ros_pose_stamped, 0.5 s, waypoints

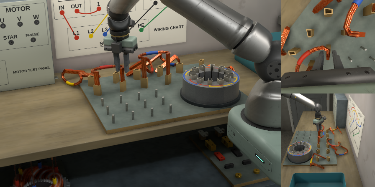R 310 -541 903, -5 -4 -100, -77 64 1, 23. Base. Camera 739 982 1532, -28 -86 -42, -95 32 -2
pose: {position: {x: 0.3104, y: -0.5411, z: 0.9027}, orientation: {x: 0.427, y: -0.904, z: 0.007, w: 0.028}}
gripper: {position: 0.0232}
base: {forward: 0.0000, left: 0.0000, turn_left: 0.000}

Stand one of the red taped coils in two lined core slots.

pose: {position: {x: 0.3107, y: -0.5410, z: 0.9030}, orientation: {x: 0.427, y: -0.904, z: 0.007, w: 0.028}}
gripper: {position: 0.0000}
